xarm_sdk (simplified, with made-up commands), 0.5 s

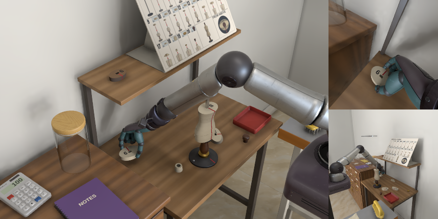R 698 234 48, -4 31 -95, 99 15 1, 36, tips 15 11 124, 15 80 125, 6 44 67, -10 40 59, -21 40 54. Base. Camera -146 976 1070, 54 -59 -60, -74 -67 0
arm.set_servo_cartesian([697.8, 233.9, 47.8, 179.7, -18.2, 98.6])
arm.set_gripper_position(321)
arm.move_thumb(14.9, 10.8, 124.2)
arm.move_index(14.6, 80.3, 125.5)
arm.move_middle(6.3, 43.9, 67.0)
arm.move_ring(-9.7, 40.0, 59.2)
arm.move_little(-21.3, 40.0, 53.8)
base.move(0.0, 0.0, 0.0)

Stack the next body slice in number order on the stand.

arm.set_servo_cartesian([635.0, 200.5, 105.0, 179.9, -17.8, 75.3])
arm.set_gripper_position(189)
arm.move_thumb(15.2, 23.3, 123.3)
arm.move_index(15.7, 67.7, 124.3)
arm.move_middle(6.3, 44.9, 62.7)
arm.move_ring(-9.8, 41.0, 57.0)
arm.move_little(-21.4, 41.3, 51.3)
base.move(-0.1, 0.1, 0.0)
